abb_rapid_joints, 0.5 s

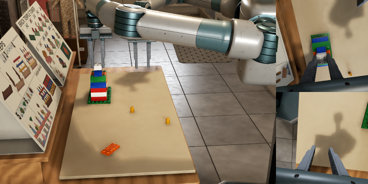R joints 94 49 -97 117 91 -86 -33, 534 -243 83, 0 0 -100, 98 19 0, 43. L joints 98 5 -94 66 -81 90 -18, 691 -39 155, 1 0 -100, -98 -19 -1, 30. Torso joints 636. Base. Camera 289 1445 711, 14 -90 -41, -99 -15 -2
T_ROB_R: MoveAbsJ [94.2,48.9,-96.6,117.4,90.8,-85.7,-32.5], vmax, fine, tool0;
T_ROB_R: g_MoveTo 43.3;
T_ROB_L: MoveAbsJ [98.4,4.8,-94.3,66.4,-81.3,89.6,-17.7], vmax, fine, tool0;
T_ROB_L: g_MoveTo 30.3;
Set_torso [635.7];
Set_base [0.0,0.0,0.0];

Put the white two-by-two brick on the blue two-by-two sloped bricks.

T_ROB_R: MoveAbsJ [94.1,48.9,-96.6,117.1,90.8,-85.7,-32.8], vmax, fine, tool0;
T_ROB_L: MoveAbsJ [98.1,4.7,-94.5,66.4,-81.4,89.4,-17.7], vmax, fine, tool0;
T_ROB_L: g_MoveTo 15.3;
Set_base [0.0,-0.1,0.0];
